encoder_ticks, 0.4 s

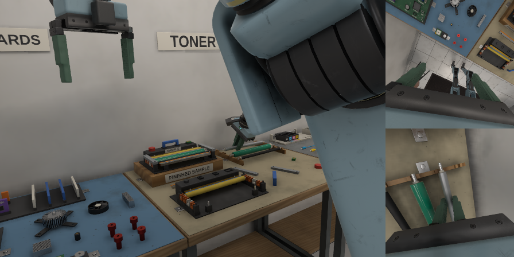R joints 109 49 -121 70 -102 37 -40, 645 -455 43, 46 -10 -88, 84 -25 47, 15. L joints -3 139 36 107 133 -80 38, 426 284 387, 0 0 -100, 0 -100 0, 110. Torso joints 457. Base. Camera -39 533 384, 68 -70 -21, -73 -69 -5
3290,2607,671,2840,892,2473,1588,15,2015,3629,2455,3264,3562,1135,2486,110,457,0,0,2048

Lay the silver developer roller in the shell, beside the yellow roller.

3303,2615,674,2853,890,2487,1587,10,2015,3629,2455,3264,3562,1136,2486,110,457,0,0,2048
